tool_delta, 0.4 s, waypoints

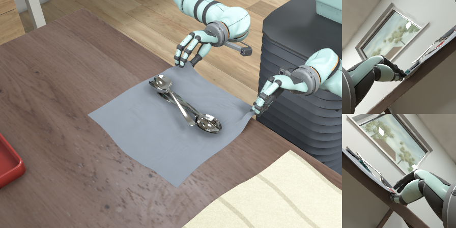R -9 617 815, -61 52 -60, -39 -86 -34, 13, tips 13 24 104, 18 50 105, 4 50 105. L 142 621 650, -67 52 -52, 40 85 35, 0, tips 7 -42 103, 20 -41 105, 3 -54 104. Base. Camera 629, -4 69 72, 100 6 0

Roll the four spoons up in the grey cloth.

R500496500502500500487t500506500i500491500m500492500 Lt507486495i496511495m500503499
